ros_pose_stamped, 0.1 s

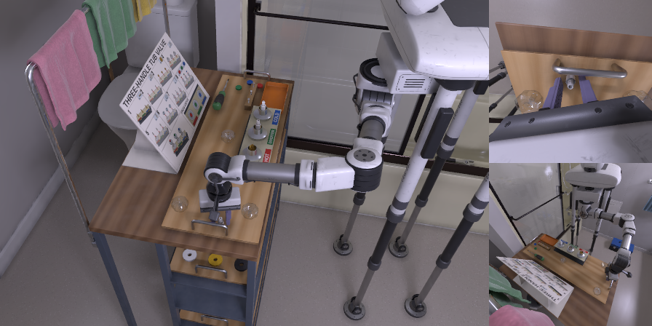R 709 311 31, -1 0 -100, 99 10 -1, 31. Camera 663 1103 1096, -2 -69 -72, -100 1 2
pose: {position: {x: 0.7094, y: 0.3113, z: 0.0315}, orientation: {x: -0.669, y: -0.743, z: 0.001, w: 0.002}}
gripper: {position: 0.0307}

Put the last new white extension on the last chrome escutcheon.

pose: {position: {x: 0.7094, y: 0.3111, z: 0.0310}, orientation: {x: -0.669, y: -0.743, z: 0.001, w: 0.002}}
gripper: {position: 0.0247}
